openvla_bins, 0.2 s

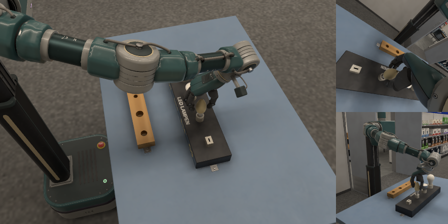R 108 -21 942, 2 59 81, -100 3 0, 39, tips 15 20 124, 24 74 125, 7 74 125, -10 40 66, -21 39 60. Base. Camera 874, -2 -59 -81

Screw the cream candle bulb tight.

128 128 128 128 128 128 85 128 131 128 128 124 128 128 124 128 128 128 128 128 128 128 128 128 128
